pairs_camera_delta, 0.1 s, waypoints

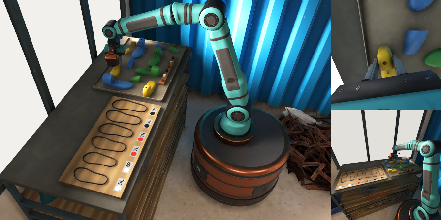R -288 -274 1705, 0 72 70, 100 3 -3, 38. Camera 1025, 1 -72 -70

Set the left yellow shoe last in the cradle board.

position x=+1 y=-44 z=-49 rotation rx=+0.0 ry=-0.1 rz=+0.1 grip=-15
